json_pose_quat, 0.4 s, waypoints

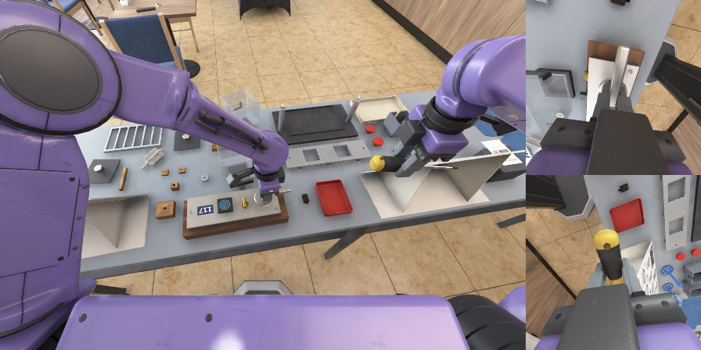R 381 -300 317, 0 -1 -100, 100 1 0, 31. L 408 -10 127, 0 0 -100, -99 -17 0, 16. Base. Head 0 57. Camera 120 0 682, 54 0 -84, 0 -100 0
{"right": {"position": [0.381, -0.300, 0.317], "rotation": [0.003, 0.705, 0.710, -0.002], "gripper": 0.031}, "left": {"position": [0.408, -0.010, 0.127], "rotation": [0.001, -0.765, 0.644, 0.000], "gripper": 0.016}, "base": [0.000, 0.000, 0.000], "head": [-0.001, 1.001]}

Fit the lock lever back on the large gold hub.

{"right": {"position": [0.381, -0.300, 0.318], "gripper": 0.000}, "left": {"position": [0.407, -0.011, 0.112], "rotation": [-0.001, -0.767, 0.641, 0.001], "gripper": 0.000}, "base": [0.000, 0.000, 0.001], "head": [0.002, 0.986]}
